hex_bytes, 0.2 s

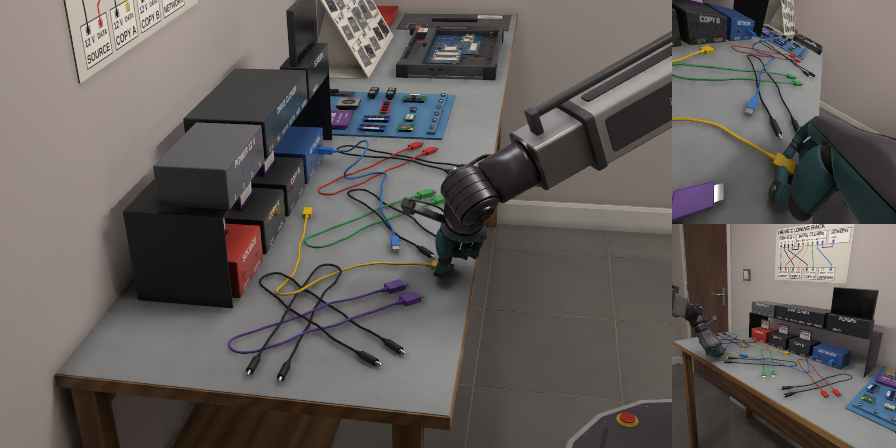R 145 775 1317, -22 98 2, 26 4 96, 0, tips 18 34 105, 19 60 104, 7 32 70, -8 28 64, -17 31 56. Base. Camera 777, -2 46 89, 100 4 0

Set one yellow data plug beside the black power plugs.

7E8803854800800800FFF7FE7F480F7F6822818800800800800800800800800800800800800
